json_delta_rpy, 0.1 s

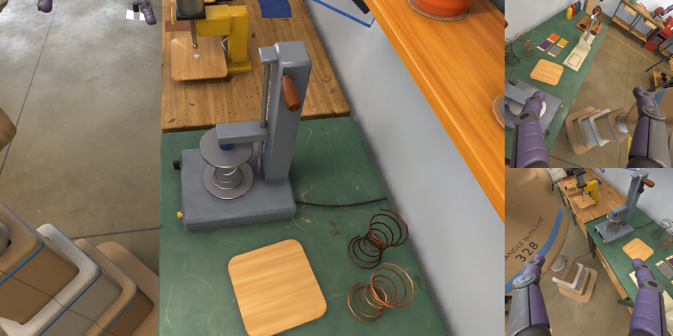R 325 -76 613, -31 70 -64, 94 31 -12, 126, tips 0 -74 146, 0 74 147. L 174 394 547, 61 -53 -58, -37 -84 39, 126, tips 0 75 146, 0 -74 147. Camera 635 143 825, -32 47 -83, 80 60 3

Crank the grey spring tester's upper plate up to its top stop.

{"right": {"position": {"x": 0.1, "y": 0.0, "z": 0.0}}, "left": {"position": {"x": 0.2, "y": -0.1, "z": -0.4}, "thumb": {"thumb_x": 0.0, "thumb_y": -1.0, "thumb_z": 0.0}, "index": {"index_x": 0.0, "index_y": 1.0, "index_z": 0.0}}}
